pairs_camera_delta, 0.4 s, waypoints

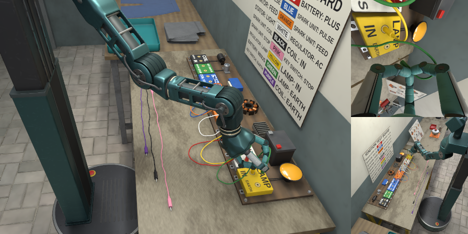R 263 145 808, 73 66 20, 60 -46 -66, 1, tips 0 -5 133, 9 5 138, -9 5 138. Base. Camera 755, 3 -76 -65

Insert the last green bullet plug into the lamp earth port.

position x=-3 y=+42 z=+38 rotation rx=-0.3 ry=-0.3 rz=+0.3 grip=-1 thumb thumb_x=+0 thumb_y=+8 thumb_z=-5 index index_x=-18 index_y=-10 index_z=-16 middle middle_x=+19 middle_y=-11 middle_z=-17
